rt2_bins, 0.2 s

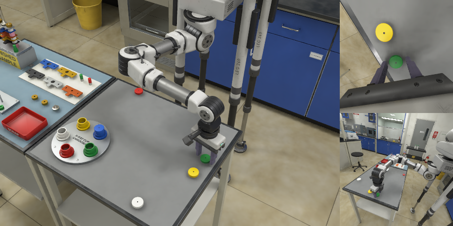R 661 268 22, 1 0 -100, -19 -98 0, 50. Base. Camera 1393 579 972, -62 -39 -69, -53 85 0

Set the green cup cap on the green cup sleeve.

0 128 128 127 128 128 128 180 128 128 128
